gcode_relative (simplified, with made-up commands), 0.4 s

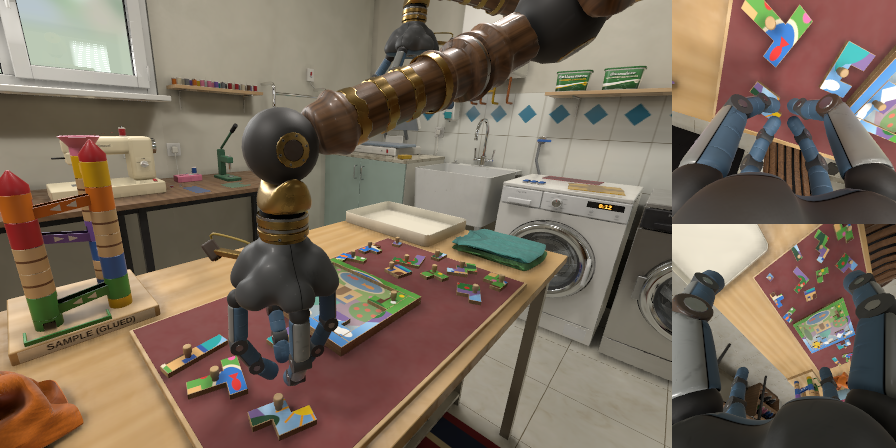R 600 -398 440, 0 0 -100, 0 100 0, 195, tips 0 -110 179, 109 0 179, 0 109 179, -109 0 179. L 507 188 77, 0 -1 -100, 84 -54 1, 21, tips 0 20 179, 21 0 179, 0 -20 179, -21 0 179. Camera 261 460 388, 51 -80 -30, -84 -54 3

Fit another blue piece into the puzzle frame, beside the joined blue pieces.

T1 G91 G1 X-0.3 Y-0.5 Z0.0
T2 G91 G1 X-4.3 Y19.2 Z-25.1 A-0.1 B-0.3 C3.0 S21.0
